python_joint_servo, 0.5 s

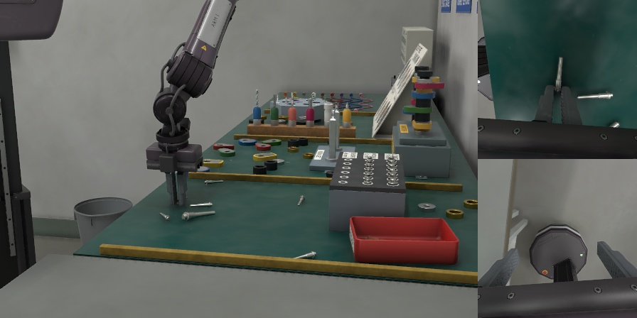R joints -8 1 -2 112 3 -104 24, 404 -215 1004, 0 0 -100, -41 -91 0, 110. L joints 37 81 -96 121 -45 -36 70, 184 336 920, -8 9 -99, 75 66 0, 10. Torso joints 946. Base. Camera 1348 -226 1311, -83 51 -23, 53 85 -1
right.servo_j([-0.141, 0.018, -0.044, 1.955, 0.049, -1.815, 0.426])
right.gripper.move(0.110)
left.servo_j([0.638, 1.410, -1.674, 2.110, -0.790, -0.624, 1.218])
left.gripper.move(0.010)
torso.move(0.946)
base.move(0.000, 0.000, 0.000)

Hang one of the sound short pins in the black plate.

right.servo_j([-0.142, 0.019, -0.044, 1.956, 0.049, -1.815, 0.426])
left.servo_j([0.600, 1.559, -1.693, 2.190, -0.529, -0.612, 1.088])
left.gripper.move(0.000)
